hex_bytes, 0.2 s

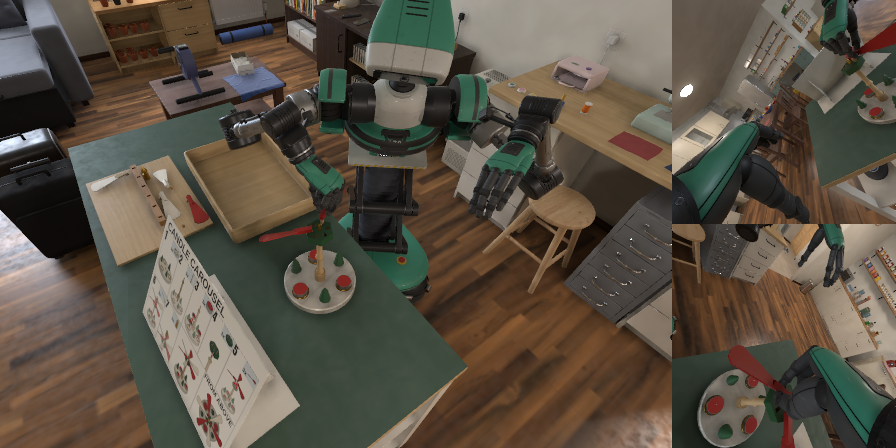R -13 585 572, -9 98 -16, 94 4 -33, 0, tips 16 38 124, 16 58 125, 6 45 63, -10 43 56, -22 42 51. L 330 525 537, -9 90 -42, 70 35 62, 96, tips 15 12 123, 21 -106 124, 4 -106 125, -13 -107 122, -28 -104 102. Base. Camera 834, 2 74 67, 100 -2 0

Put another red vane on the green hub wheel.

80980783B7FB80F7FCFFF800800800800800800800800800800800800800800800800800800800800800000800800800800800800800800800800800800800800800800800800
